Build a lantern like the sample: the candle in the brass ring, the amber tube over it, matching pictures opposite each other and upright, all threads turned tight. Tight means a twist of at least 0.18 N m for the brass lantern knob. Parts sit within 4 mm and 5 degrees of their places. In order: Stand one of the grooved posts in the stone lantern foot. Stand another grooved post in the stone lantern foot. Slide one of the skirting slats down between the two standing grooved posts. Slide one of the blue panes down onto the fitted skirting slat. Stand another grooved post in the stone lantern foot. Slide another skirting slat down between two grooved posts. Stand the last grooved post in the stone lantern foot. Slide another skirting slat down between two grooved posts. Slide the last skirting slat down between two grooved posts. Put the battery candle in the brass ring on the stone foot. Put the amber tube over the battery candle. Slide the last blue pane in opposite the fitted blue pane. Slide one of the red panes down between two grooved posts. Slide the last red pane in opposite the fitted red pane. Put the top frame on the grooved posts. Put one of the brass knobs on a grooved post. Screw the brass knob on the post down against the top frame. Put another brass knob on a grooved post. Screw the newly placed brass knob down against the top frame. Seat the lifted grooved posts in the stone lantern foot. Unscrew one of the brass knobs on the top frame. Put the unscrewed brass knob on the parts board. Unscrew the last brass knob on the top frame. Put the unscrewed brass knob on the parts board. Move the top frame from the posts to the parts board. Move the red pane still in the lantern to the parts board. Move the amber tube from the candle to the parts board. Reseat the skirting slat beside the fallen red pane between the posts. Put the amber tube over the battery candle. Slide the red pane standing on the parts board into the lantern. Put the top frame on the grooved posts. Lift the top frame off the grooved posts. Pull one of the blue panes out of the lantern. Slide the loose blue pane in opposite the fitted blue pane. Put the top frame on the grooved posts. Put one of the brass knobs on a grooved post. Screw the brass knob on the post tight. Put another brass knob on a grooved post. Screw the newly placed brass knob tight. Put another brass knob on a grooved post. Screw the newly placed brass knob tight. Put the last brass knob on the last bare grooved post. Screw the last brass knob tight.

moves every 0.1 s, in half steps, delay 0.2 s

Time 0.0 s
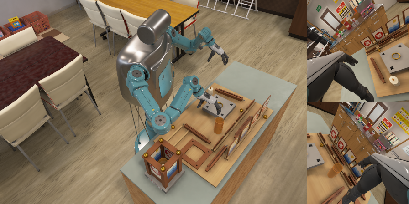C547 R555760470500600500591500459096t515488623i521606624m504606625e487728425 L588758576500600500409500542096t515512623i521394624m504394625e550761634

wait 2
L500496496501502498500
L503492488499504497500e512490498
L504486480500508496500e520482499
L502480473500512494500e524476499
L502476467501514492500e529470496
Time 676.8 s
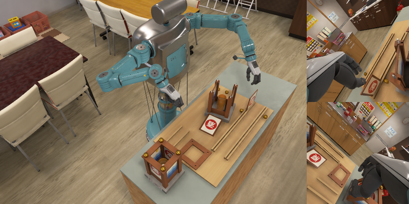C547 R506738463499600500572500431018t517524607i517570608m506544575e417705486 L632761521499600500454499589022t515472624i521435625m504435626e620709616

L532574502498468499500
L521572502498478499500e491530484
L512564503501488498500
L504540500
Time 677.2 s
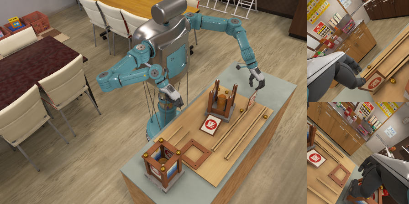C547 R506738463499600500572500431018t517524607i517570608m506544575e417705486 L640775522499600500432499573022t515472624i521435625m504435626e619716612

L500516500500498500500
hold
L500498500
hold
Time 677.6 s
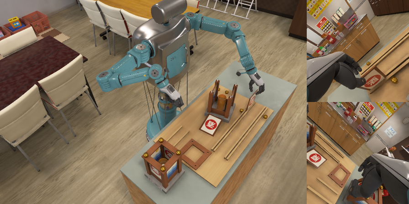C547 R506738463499600500572500431018t517524606i517570608m506544575e417705486 L642784522499600500428499569022t515472624i521435625m504435626e617720610

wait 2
L500516500
L500534500
L500544500
L500538500
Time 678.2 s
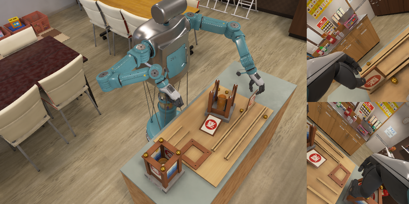C547 R506738463499600500572500431018t517524607i517570608m506544575e417705486 L642785522499600500428500569022t515472624i521435625m504435626e617720610

L498524499
hold
hold
Lt500497500i500502500m500503500
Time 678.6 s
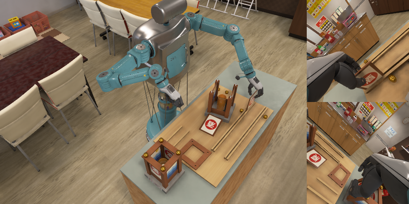C547 R506738463499600500572500431018t517524607i517570608m506544575e417705486 L641792522499600500428499569022t515472624i521435625m504435626e616724609

Lt500495500i500504500m500505500
Li500504500m500506500
Lt500496500i500504500m500506500
Lt500496500i500505500m500506500
Lt500496500m500506500
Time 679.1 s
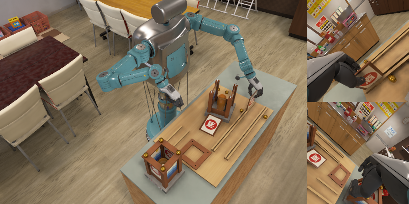C547 R506738463499600500572500431018t517524607i517570608m506544575e417705486 L641792522499600500428499569014t516468624i521438625m504439626e616724609

Lt499496500i500505500m500506500
Lt499496500i500505500m500505499
Lt499500500i500505500m500501499
Lt500499500i500504500m500502499
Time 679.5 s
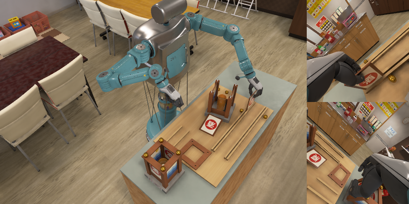C547 R506738463499600500572500431018t517524607i517570608m506544575e417705486 L641792522499600500428499569005t515464625i521443625m504446626e616724609

Lt501492497i500503498m500504498
Lt502484494i499507496m500506497
Lt502479492i499509495m500507497
Lt502481493
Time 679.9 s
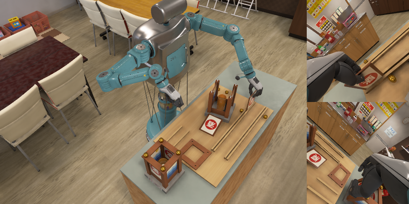C547 R506738463499600500572500431018t517524607i517570608m506544575e417705486 L641792522499600500428500569002t515464625i521447626m504447626e616724609

hold
Lm501508496
hold
L500496500
L500478500
L500460500
L500452500
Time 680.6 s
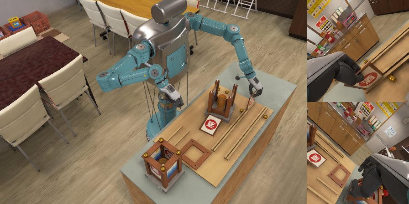C547 R506738463499600500572500431018t517524607i517570608m506544575e417705486 L641792522499600500428499569000t515462624i521447625m503447626e616724609

L500458500e507474505
L500474500
hold
hold
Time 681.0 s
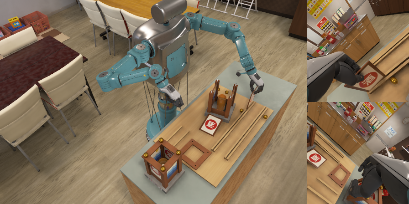C547 R506738463499600500572500431018t517524607i517570608m506544575e417705486 L641783522499600500428500569000t515462624i521447625m503448625e617720610

hold
hold
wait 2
L496466500500514500500
L488432502500528500500t501483494i499510496
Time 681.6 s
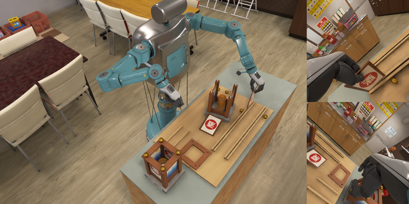C547 R506738463499600500572500431018t517524607i517570608m506544575e417705486 L641782522499600500428499569000t515462624i521447625m503448625e617719610

L486414503498536499500
L483412504500538500500
L481410503500538500500e507456520
L480412503500540500500e505458515
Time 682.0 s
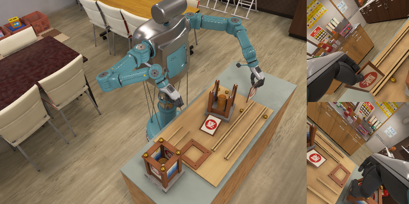C547 R506738463500600500572500431018t517524607i517570608m506544575e417705486 L639769522500600500443500582000t515461624i520446625m503448625e619714614

L479414505500540500500e503466514
L478418506500538500500e502472507
L476420506500538500500e500472506
L474424505500538500500
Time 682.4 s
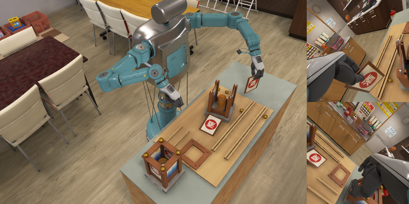C547 R506738463499600500572500431018t517524606i517570608m506544575e417705486 L635750523500600500469501595000t515461624i520446625m503448625e620706618

L470428505500538500500t500483493i500511495
L465432508500540500500
L458440509500540500500
L449450510500538500500
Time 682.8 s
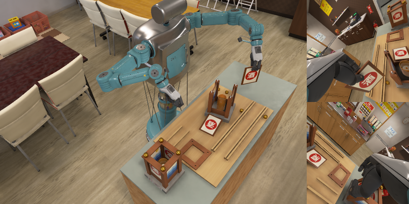C547 R506738463499600500572500431018t517524607i517570608m506544575e417705486 L629734524500600499497501600000t515461624i521446625m503448625e620700619

L435470513500538500500
L422490517500538500500e501496509
L415504518500538500500
L414512518500538500500
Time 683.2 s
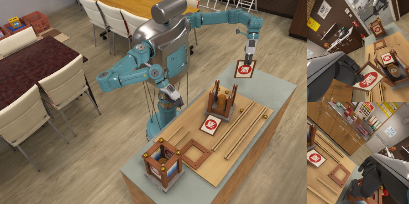C547 R506738463499600500572500431018t517524607i517570608m506544575e417705486 L616725527501600499526501597000t515462624i521447625m503448625e620698618

L423528515500534500500
L439540513499528502500
L462548509499518502500
L481548503500510500500
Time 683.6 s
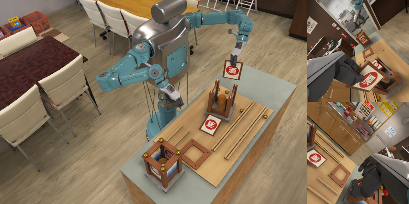C547 R506738463499600500572500431018t517524607i517570608m506544575e417705486 L599729530501600498550501587000t515462624i521447625m503448625e620700619

L493532502
hold
hold
hold
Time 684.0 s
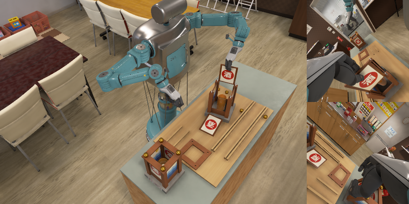C547 R506738463499600500572500431018t517524607i517570608m506544575e417705486 L595737531501600498556501583000t515462624i521447625m503448625e621705620

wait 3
L503504499
L503508499
L502512501
L500512500
